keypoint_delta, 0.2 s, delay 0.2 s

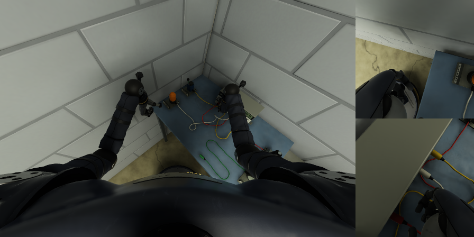R 285 670 465, -27 77 58, 55 62 -56, 16, tips 17 25 106, 17 69 107, 6 43 74, -10 40 64, -21 39 59. L -121 577 368, 67 73 10, 74 -68 -1, 37, tips 15 -11 113, 15 -83 115, 7 -44 74, -10 -40 66, -21 -39 59. Base. Head 0 62. Camera 743, 0 88 47, 100 0 0

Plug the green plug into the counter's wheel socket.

R483467451480510478501509487t499500500i500500500m500500500r500501502l500500501 L500500500496503500503497500t500500500i500500499m500500500r500500500l500500500 B500500500 E501499
